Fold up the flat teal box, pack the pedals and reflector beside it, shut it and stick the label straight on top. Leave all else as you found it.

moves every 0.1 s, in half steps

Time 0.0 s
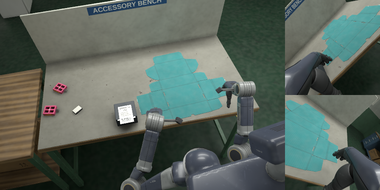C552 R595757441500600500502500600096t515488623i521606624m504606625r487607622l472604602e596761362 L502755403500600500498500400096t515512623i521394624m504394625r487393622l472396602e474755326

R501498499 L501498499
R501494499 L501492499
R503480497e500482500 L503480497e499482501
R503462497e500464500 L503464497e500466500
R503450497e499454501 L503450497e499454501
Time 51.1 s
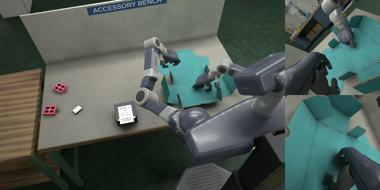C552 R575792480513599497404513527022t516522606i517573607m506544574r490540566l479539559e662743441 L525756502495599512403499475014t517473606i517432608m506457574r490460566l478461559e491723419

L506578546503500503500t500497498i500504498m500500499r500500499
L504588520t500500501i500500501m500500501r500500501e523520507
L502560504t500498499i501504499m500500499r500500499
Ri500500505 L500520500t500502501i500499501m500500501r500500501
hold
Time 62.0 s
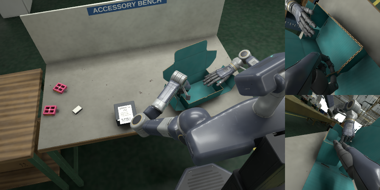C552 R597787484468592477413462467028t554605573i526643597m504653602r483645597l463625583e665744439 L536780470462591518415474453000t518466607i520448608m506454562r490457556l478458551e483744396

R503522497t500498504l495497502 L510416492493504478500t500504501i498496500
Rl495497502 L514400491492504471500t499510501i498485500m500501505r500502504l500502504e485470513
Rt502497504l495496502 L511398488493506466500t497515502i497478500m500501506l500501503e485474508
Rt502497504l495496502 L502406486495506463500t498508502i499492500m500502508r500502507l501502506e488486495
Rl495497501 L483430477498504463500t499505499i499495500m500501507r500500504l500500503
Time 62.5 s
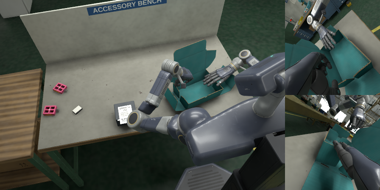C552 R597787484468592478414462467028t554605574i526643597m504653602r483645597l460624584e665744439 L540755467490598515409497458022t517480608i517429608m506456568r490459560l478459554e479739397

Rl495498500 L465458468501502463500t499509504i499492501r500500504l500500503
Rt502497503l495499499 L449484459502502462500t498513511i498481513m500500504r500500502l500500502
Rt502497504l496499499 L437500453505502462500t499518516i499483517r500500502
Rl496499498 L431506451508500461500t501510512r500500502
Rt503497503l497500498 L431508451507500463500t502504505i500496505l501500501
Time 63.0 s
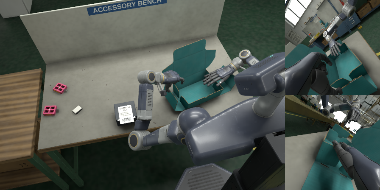C552 R597787484468592478413462468029t555604575i526643597m504653602r483645597l459625583e665744439 L526750455525595520414531461048t516497623i515411624m506457574r490459565l478460558e481753376

Rt502497504l497500497 L433508452505500462500t500499501r500501501e528542434
Rl497500498 L438508455505500464500t500501500r500501501l500501501e526530448
Rl498500497 L462506471503500479500t500501500l500501501
Rt503496504l498500497 Lt499501500
Rt504496504l498500497 L501502501
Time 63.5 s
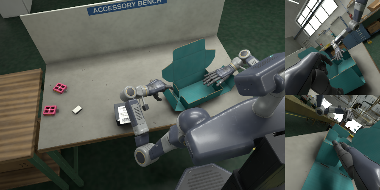C552 R597787484468592477413462468029t555604575i526643597m504653602r483645597l458627579e665744439 L515751446548584524424554463049t516497624i515410625m506457574r490460566l478461559e487760365

Rt503496504l498500498
Rl499499499
Rl499499499
Rt502497503l499499499
Rl499499500
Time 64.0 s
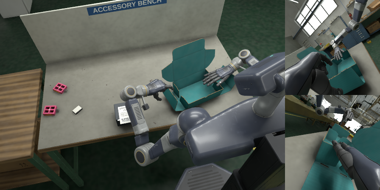C552 R597787484468592477413462468030t556603574i526643597m504653602r483645597l458628578e665744439 L515751446547585524424553462049t515497624i515410625m506457574r490460566l479461560e487760365

Rl499499500
Rl499498500
Rt503496504
hold
Rt504496505l500498501
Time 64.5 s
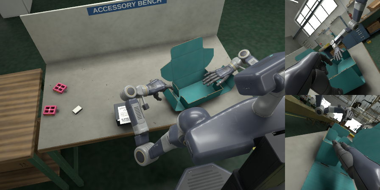C552 R597788485469592475413463469029t557604573i526643597m504653602r483645597l458627577e665744440 L515751447547585523424553462049t515497624i515410625m506457574r490460566l479461560e487760365

Rt504495505l500498503 L501500499
Rt503496505l501497504
Rt500497505l501498504
Rt500496506l502497504
Rl501498505
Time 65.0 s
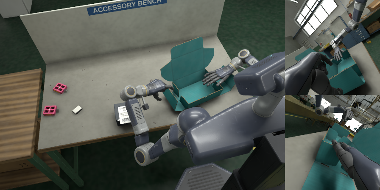C552 R597788484470592475412463469030t558603573i526643597m504653602r483645597l459625580e665744440 L515751446547585524424553462049t515497624i515410625m506457574r490460566l479461560e487760365

Rt500496506l501497505
Rt500496506
Rt497498505
Rt500497505l500497504
Rt500497505l500497504
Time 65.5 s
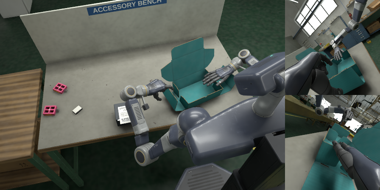C552 R597787484469592476413463469029t554604575i526643597m504653602r483645597l460624582e665744440 L515751446547585524424553462049t515497624i515410625m506457574r490460566l479461560e487760365

R504524493500500494500t500497505l500497505
R505528494495500493500t500497504l500497505
R505530494t501497504
R504532496495500490500l498495506
R504534496492502490500t501498503l497494507
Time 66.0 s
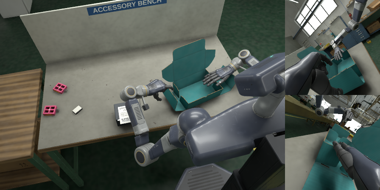C552 R597787484469592475413462469029t553604575i526643597m504653602r483645597l463625582e664743440 L515751446547585524424553462049t515497624i515410625m506457574r490460566l479461560e487760365

R504536496492502490500t501497503
Rt502497502l496493508
R506534497t502497503
Rt506496502l495493508
Rt506496502
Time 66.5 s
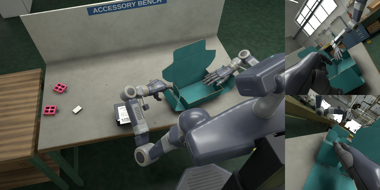C552 R597787484468591475413461469030t554604575i526643597m504653602r483645597l463625583e664744440 L515751446547585524424553462049t515497624i515410625m506457574r490460566l479461560e487760365

Rt504497502l494494506
Rt497499504l493493507
R504536498491502486500t495500504l493491508 L502502507
Rt493500504l492492507
Rt499498504l492492507
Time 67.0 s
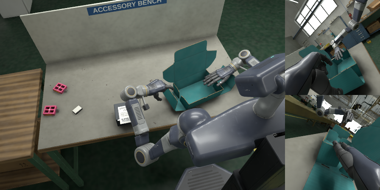C552 R597787483468592476414461468029t553604574i526643597m504653602r483645597l463623586e664744440 L515751446547585524424553463049t515497624i515410625m506457574r490460566l479461560e487760365

Rt500498503l491493505
Rt501498503l491493505
Rl491494504 L503502508497500503500t500498498i500504495
R503536500l491494503 L519500523496500516500t501492493i501512483
R504534501t500499503l491494503 L539500538494498530500t501488484i501511483
